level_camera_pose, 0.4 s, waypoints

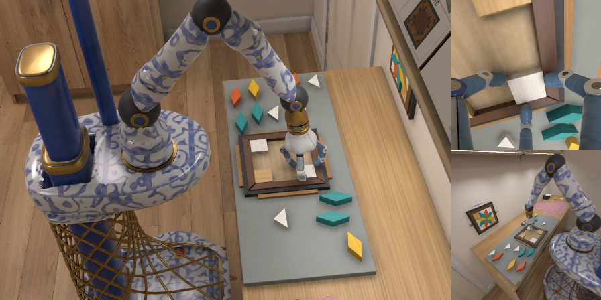R 131 1387 1278, 12 99 -9, 76 -15 -63, 56, tips 0 -38 140, 31 17 138, -30 17 137. Base. Camera 2230, -5 71 70, 100 7 0
R533847569512599491576485437056t500500500i500500500m500500500 B500500500

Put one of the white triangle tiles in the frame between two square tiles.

R533842570512599491576485437059t500499501i501501501m497501503
